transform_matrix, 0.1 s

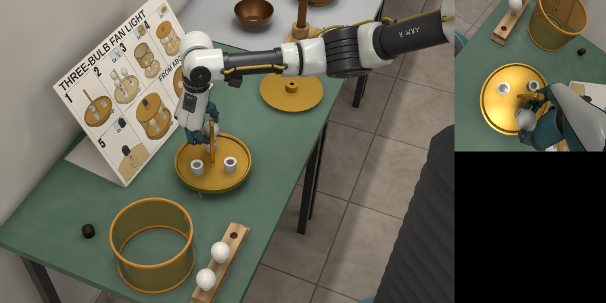R 375 -558 104, -42 -21 -88, 74 48 -47, 36, tips 15 21 125, 24 71 126, 6 72 125, -10 41 66, -22 39 59. Base. Camera 731 347 1115, -27 -61 -75, -91 41 -1
matrix: -0.523 0.740 -0.422 0.375 0.851 0.481 -0.210 -0.558 0.048 -0.469 -0.882 0.104; gripper: 0.036; thumb: 0.015 0.021 0.125; index: 0.024 0.071 0.126; middle: 0.006 0.072 0.125; ring: -0.010 0.041 0.066; little: -0.022 0.039 0.059
base: 0.000 0.000 0.000

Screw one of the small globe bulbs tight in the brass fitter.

matrix: -0.512 0.746 -0.426 0.375 0.858 0.472 -0.204 -0.558 0.048 -0.470 -0.882 0.104; gripper: 0.019; thumb: 0.016 0.038 0.120; index: 0.023 0.062 0.123; middle: 0.006 0.065 0.123; ring: -0.010 0.041 0.063; little: -0.021 0.039 0.057
